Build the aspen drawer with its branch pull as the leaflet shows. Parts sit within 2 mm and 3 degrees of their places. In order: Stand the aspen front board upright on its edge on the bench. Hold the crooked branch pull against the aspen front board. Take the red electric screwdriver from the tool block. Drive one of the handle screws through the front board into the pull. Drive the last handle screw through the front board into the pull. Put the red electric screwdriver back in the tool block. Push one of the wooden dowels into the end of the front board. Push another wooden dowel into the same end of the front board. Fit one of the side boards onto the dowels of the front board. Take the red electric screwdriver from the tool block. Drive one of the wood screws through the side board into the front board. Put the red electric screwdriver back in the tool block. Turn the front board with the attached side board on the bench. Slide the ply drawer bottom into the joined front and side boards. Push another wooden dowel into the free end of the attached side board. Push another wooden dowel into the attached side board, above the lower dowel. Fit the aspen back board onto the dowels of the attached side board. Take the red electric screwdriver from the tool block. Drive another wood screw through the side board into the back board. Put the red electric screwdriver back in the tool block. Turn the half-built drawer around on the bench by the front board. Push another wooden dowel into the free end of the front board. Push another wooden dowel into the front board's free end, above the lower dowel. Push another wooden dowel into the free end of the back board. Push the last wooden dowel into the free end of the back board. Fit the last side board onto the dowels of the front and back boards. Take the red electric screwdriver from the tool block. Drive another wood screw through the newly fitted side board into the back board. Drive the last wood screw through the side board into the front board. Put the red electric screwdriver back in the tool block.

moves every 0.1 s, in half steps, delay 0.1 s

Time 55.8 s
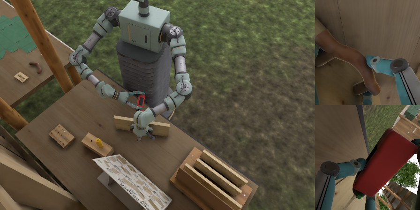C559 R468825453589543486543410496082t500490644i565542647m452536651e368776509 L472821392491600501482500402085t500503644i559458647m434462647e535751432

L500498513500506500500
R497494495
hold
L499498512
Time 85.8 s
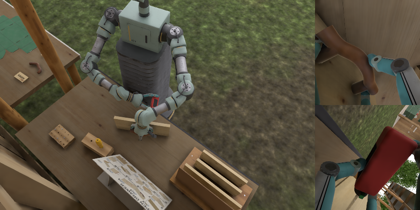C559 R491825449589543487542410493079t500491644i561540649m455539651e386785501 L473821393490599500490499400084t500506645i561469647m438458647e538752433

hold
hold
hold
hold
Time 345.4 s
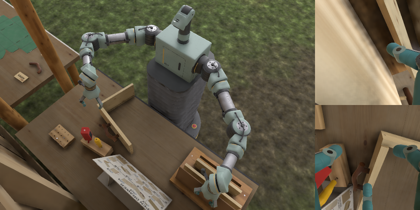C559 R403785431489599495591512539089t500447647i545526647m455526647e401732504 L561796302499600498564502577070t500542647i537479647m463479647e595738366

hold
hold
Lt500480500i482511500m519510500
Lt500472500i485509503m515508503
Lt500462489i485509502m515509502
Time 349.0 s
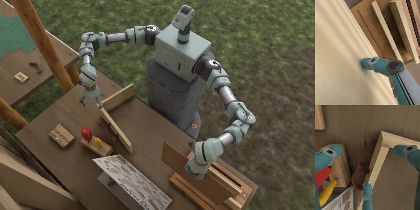C559 R402785431489599495591512539089t500447647i545526647m455526647e401732504 L541755322499600498564502577016t500495640i512482650m488482650e593718367

hold
hold
hold
hold
B499498502
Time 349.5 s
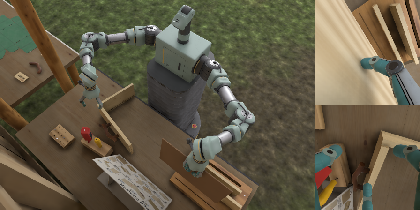C559 R403785431489599495591512539089t500447647i545526647m455526647e401732504 L539753324499600498564502577016t500496640i512482650m488482650e592717368

B495493510
B490484521
B485475533
B480466543
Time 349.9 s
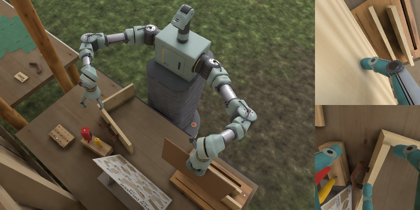C559 R404785429489599495590512543089t500447647i545526647m455526647e400732503 L545754327499600499561502579016t500495640i512482650m488482650e595717372

B475458553
B472451562
B469446570
B467441576
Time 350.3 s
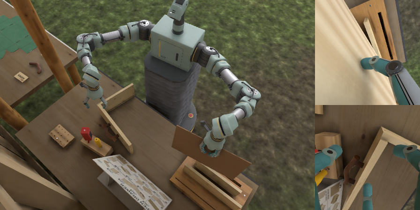C559 R408785429490599493582513556089t500447647i545526647m455526647e393732502 L563753350499600498548502588016t500496640i512482650m488482650e605717398

B466437581
B465434584
B464434584
B464435583
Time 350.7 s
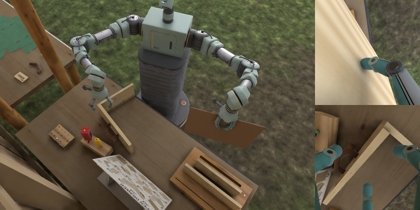C559 R416785428491599491568512573089t500447647i545526647m455526647e385732495 L584753385500600498527502596017t500495640i512481650m488481650e614717441

B465436581
B467439578
B469444572
B472450565
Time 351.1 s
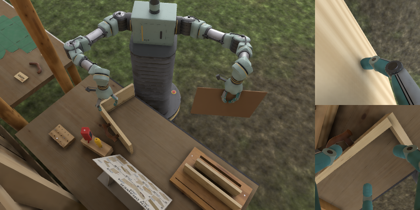C559 R422785429494599489550512586089t500447647i545526647m455526647e378732487 L596753425500600498505502600016t500495640i512482650m488482650e613717486

B475456556
B479464547
B483472537
B488481525
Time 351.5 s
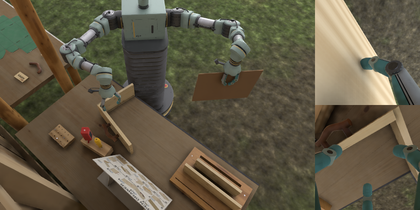C559 R426785430496599488536512592089t500447647i545526647m455526647e374732481 L599753452501600498490502599017t500495640i512481650m488481650e606717518

L504498502 B493490513
hold
hold
hold
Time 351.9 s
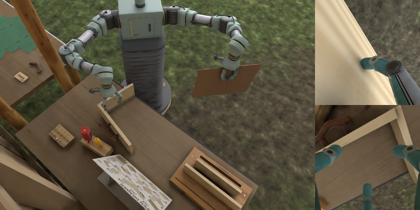C559 R427785431496599488533512594089t500447647i545526647m455526647e373732479 L599753459501600498487502599016t500495640i512482650m488482650e603717527

hold
hold
hold
hold
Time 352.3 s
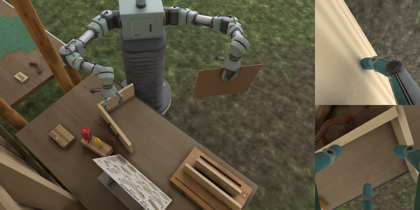C559 R428785431496599488533512594089t500447647i545526647m455526647e373732479 L600753459501600498487502599016t500495640i512482650m488482650e603717527

hold
hold
R501500508500508498500 L492496501498508500500
R502502514500518498500 L484498498496520500500
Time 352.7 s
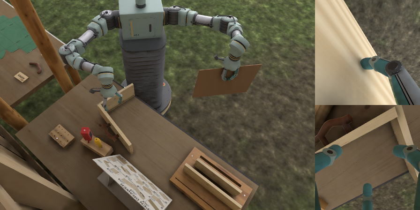C559 R428785431496599488533512594089t500447647i545526647m455526647e373732479 L599753459501600498487502599016t500495640i512482650m488482650e603717527

R505504527500536496500 L470500495494538499500
R508508537501552494500 L459502489492554499500
R511512544501566492500 L450506484490566501500
R515514548501572490500 L444508481490574501500
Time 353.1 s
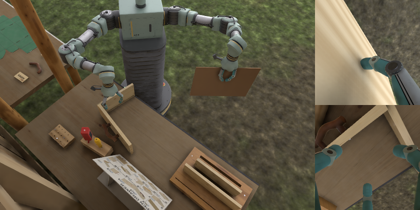C559 R429786434496599489550511586089t500447647i545526647m455526647e373731479 L596754457500600495505505600016t500495640i512482650m488482650e603718527

R514514550501576490500 L442510479488578501500
R514514552501576490500 L442508479486578498500
R514516552501578492500 L444510479484578498500
R514514552501578492500 L444512477482578498500
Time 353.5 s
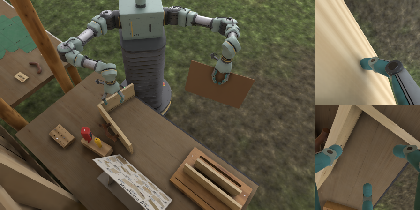C559 R431788441497600491579508561089t500447647i545526647m455526647e371729480 L587756454497599490543510590017t500495640i512481650m488481650e603719526

R516514552501578492500 L446512476480578500500
R516514552503578492500 L446514476480578500500
R516514552503578492500 L449514474478578497500
R514514552503578492500 L451516474478578495500
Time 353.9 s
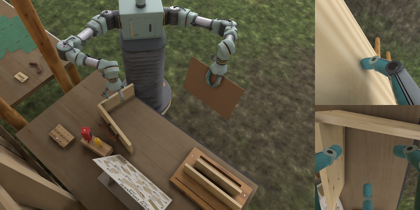C559 R434791449497600493597504525089t500447647i545526647m455526647e371726481 L580759449493598482575517564016t500495640i512482650m488482649e603722525

R516516552503578494500 L451516472476576495500
R516514552503578494500 L451518472474576495500
R516516552505576495500 L451518470472574495500
R514516552505578495500 L451518470470574495500
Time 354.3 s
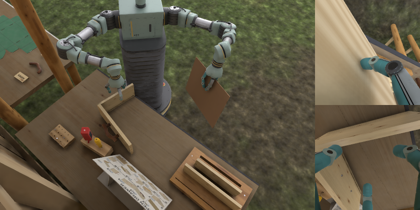C559 R437794456498600495599501485089t500447647i545526647m455526647e371724481 L572762445487596475594520528017t500495640i512481650m488481649e603725524

R514514550505578495500 L451518468470574495500
R514514552504578496500 L451518468469574492500
R514514550504576496500 L449518468469574492500
R515514548504572498500 L447520468467572490500
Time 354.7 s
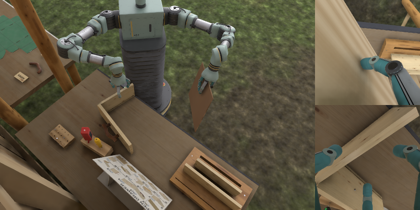C559 R439796464499600498585500448089t500447647i545526647m455526647e372721481 L565765439479592468598518487016t500495640i512482650m488482649e602730522

R511510542502560498500 L445520467465572490500
R508508533502546498500 L443520467463570490500
R504504521502530498500 L441522469463570490500
L439522471461570489500
